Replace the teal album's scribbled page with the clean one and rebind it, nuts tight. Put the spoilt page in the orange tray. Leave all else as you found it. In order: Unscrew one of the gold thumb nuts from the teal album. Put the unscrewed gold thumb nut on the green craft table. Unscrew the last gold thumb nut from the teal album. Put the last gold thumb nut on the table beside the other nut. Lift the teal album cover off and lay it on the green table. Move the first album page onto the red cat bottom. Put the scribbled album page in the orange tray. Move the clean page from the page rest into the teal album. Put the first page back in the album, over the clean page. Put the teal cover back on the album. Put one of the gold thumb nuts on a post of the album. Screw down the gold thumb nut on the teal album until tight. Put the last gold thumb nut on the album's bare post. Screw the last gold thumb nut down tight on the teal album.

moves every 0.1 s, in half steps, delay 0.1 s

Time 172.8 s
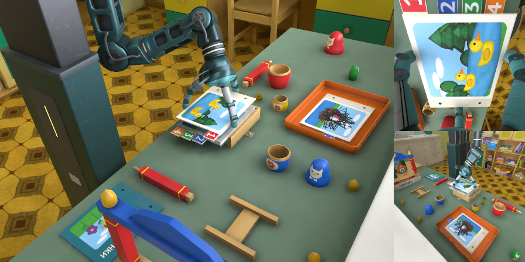C539 R504652461500600499460501592148t500408647i582547646m419546646e434614482

R500516500t501510504i489487506m505495503
R500518500t501510504i489487506m505495503
R499518502t501511504i489487506m505495503
R500514500t501512504i489487506m505495503
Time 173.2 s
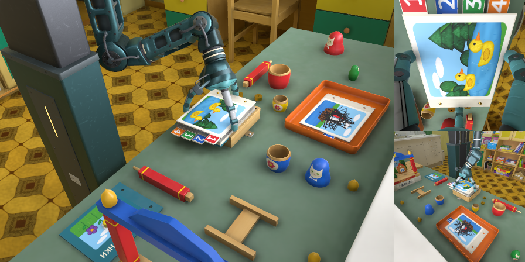C539 R504655461500600500460500591148t500408647i582547646m419547646e433614482

R500510500t501512504i489487506m505495503
Rt501511504i489487506m505495503
Rt501510504i489487506m505495503
Rt501510504i489487506m505495503
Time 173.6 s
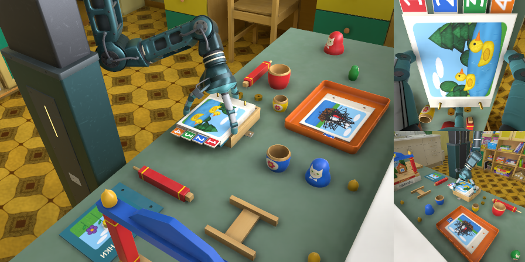C539 R504657461500600500460500591148t500408647i582547645m419547646e432614482

Rt501511504i489487506m505495503
Rt501509503i492491505m504497502
Rt500503501i497497502m501499501
Rt500499500i501500500m499500500
Rt500499499i501501499m499501499
Rt500498498i501501498m498501498
Rt500498498i502501498m498501498
Rt500492494i506503496m494503496
Rt500492495i506504496
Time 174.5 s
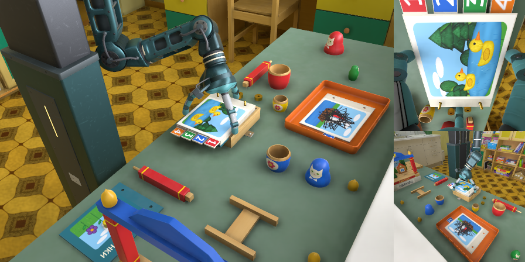C539 R504657461500600500460500591148t500405644i585549643m417548644e432614482

Ri504502497m495503497
Ri501501499
hold
R500494500m499501499
R500486500
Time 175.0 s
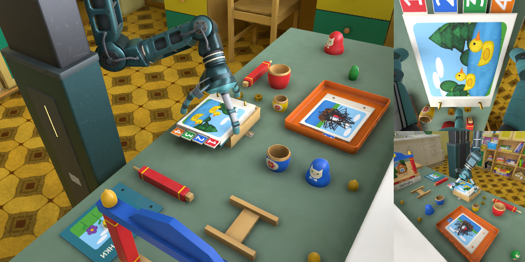C539 R504657461500600500460500591148t500397640i589551640m411551641e432614482

R501472498501500498500
R503460495498498495500t500503502i497498502m502499501
R510442485495496487500t500508506i492496506m507496505
R514430476490496480500t500511508i490494508m510494508
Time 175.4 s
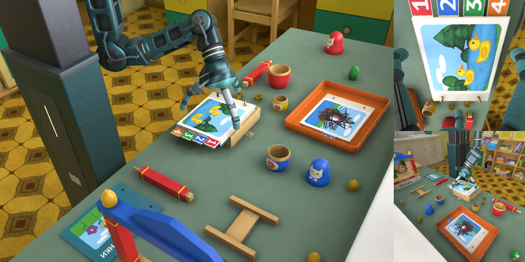C539 R505651460503600499459502591148t500398641i588551641m412551641e433614482

R520420463484496468500t500510508i490494508m510494508
R524416456481494462500t500509506i491495507m509495507
R524422456481494462500t500509505i490494505m510494505
R519434460483496467500t500509503i490494503m510494503
